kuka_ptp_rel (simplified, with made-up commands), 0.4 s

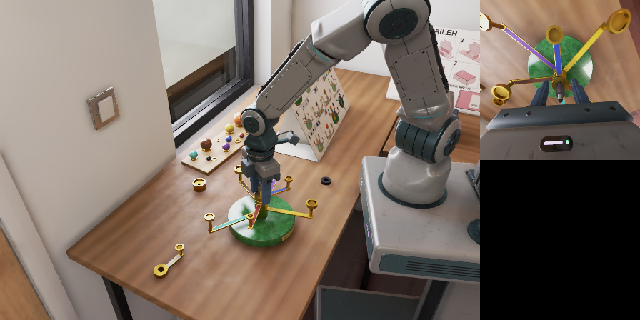R joints -51 30 -48 128 37 37 -61, 438 70 104, 0 0 -100, -60 80 0, 45. Torso joints 570. Base. Camera 338 831 758, 16 -80 -58, -98 -17 -3

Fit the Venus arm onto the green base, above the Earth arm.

PTP_REL {A1 -3.03, A2 0.52, A3 -2.92, A4 -4.65, A5 -1.98, A6 5.04, A7 4.19}
SET_torso({t1 -1.0})
